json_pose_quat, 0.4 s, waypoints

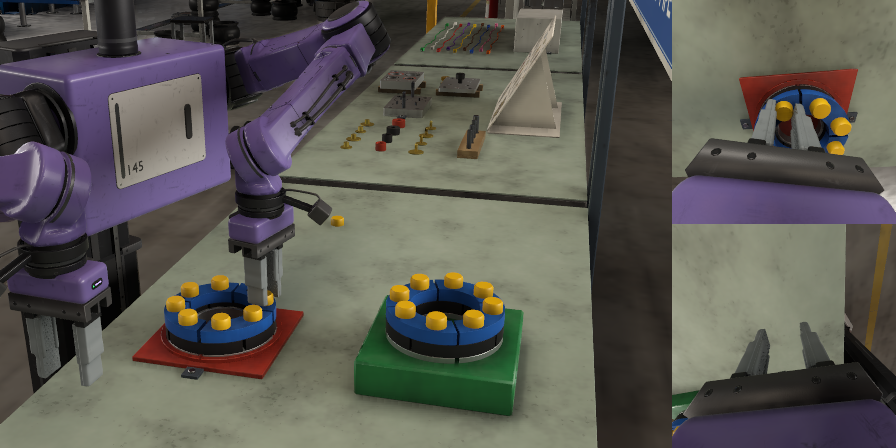R 391 -415 115, 0 0 -100, -96 -26 0, 44. L 390 -74 69, 1 0 -100, 8 -100 1, 25. Base. Camera 1086 -916 595, -52 77 -36, 83 56 0
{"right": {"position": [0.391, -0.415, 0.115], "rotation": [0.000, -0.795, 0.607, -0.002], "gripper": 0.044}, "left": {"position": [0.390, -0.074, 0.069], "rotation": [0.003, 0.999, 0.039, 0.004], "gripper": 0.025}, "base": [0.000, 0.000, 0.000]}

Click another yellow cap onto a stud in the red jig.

{"right": {"position": [0.393, -0.415, 0.114], "rotation": [0.000, -0.795, 0.607, -0.001]}, "left": {"position": [0.391, -0.075, 0.069], "rotation": [0.002, 0.999, 0.034, 0.003], "gripper": 0.040}}
